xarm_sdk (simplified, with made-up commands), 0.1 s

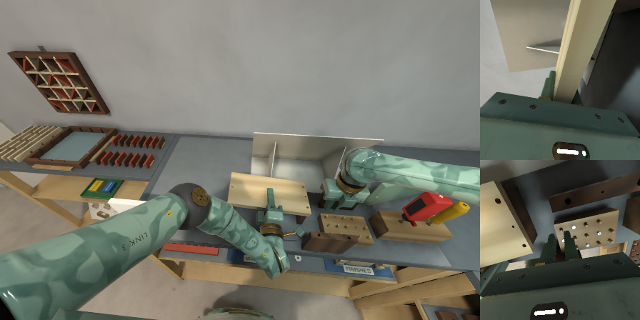R 441 -272 108, 0 -1 -100, -1 -100 1, 17. L 478 -69 104, 100 1 0, 0 13 -99, 18. Base. Head 5 46. Camera 130 6 626, 70 6 -72, 8 -100 0
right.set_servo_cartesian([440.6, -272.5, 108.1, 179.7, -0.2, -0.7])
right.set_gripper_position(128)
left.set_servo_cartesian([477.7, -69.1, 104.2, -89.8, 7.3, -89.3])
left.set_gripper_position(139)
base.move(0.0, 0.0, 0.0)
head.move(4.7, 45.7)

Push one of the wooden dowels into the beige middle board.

right.set_servo_cartesian([440.9, -272.5, 107.8, 179.7, -0.2, -0.7])
left.set_servo_cartesian([476.7, -69.4, 108.3, -89.5, 8.8, -89.2])
left.set_gripper_position(3)
